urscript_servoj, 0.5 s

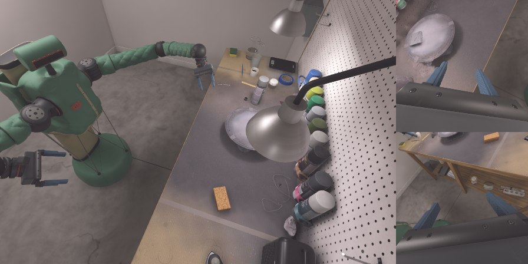R joints 58 103 -27 121 -51 64 -11, 544 -486 258, 55 54 -63, 64 -76 -9, 110. L joints 93 49 -68 88 -83 71 -40, 928 261 196, 47 -52 -72, -88 -29 -37, 67. Torso joints 457. Camera 1128 -676 985, -15 59 -80, 95 31 5
servoj([1.0145, 1.7946, -0.4773, 2.1167, -0.8987, 1.1120, -0.1982]) # right
rq_move(0) # right
servoj([1.6229, 0.8582, -1.1796, 1.5358, -1.4450, 1.2314, -0.6936]) # left
rq_move(99) # left
set_torso([0.457])

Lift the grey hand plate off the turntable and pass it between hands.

servoj([1.0144, 1.7944, -0.4773, 2.1184, -0.8993, 1.1107, -0.1968]) # right
servoj([1.6271, 0.7562, -1.2665, 1.3716, -1.6709, 1.1808, -0.9981]) # left
